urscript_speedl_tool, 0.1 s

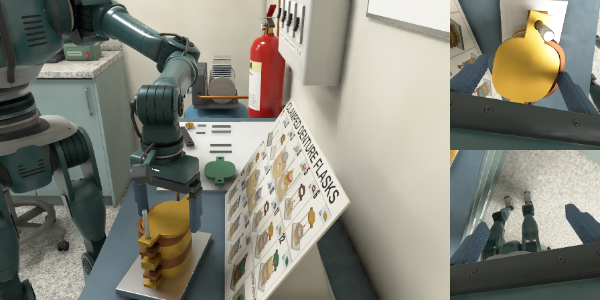R -446 122 488, 0 100 0, -76 0 -65, 110. L -102 384 529, 0 100 0, -90 0 43, 100. Base. Camera 1347, 0 43 90, 100 0 0

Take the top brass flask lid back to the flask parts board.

speedl(in_tool([0.000, 0.000, 0.000, 0.00, 0.00, 0.00]), a=5) # right
rq_move(0) # right
speedl(in_tool([-0.009, -0.001, -0.006, 0.00, 0.00, 0.00]), a=5) # left
rq_move(115) # left
set_base([0.000, 0.000, 0.00])
